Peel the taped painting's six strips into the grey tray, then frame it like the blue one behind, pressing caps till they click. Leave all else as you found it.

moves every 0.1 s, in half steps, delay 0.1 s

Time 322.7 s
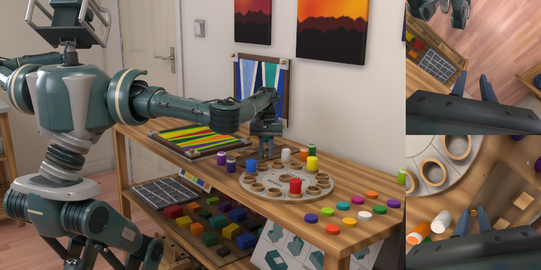C517 R550633614500600500402500522016e512578550 L358607714500600500410500543030e286561692

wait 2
R500498500
R500488502
R496474503
R491456506
R482444512
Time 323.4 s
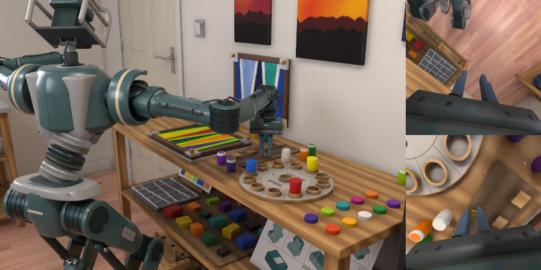C517 R550629614500600500402500522015e512578550 L358607714500600500410500543030e286561692

R461448528
R439462542
R417480557
R403494568
R398500575
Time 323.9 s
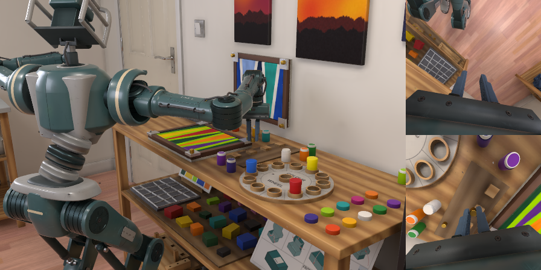C517 R534619625501600499402501522015e515574555 L358607714500600500410500543030e286561692

R399502579
R405502586
R407502589e524446591
R407500589e518442602
R407498587e509442608
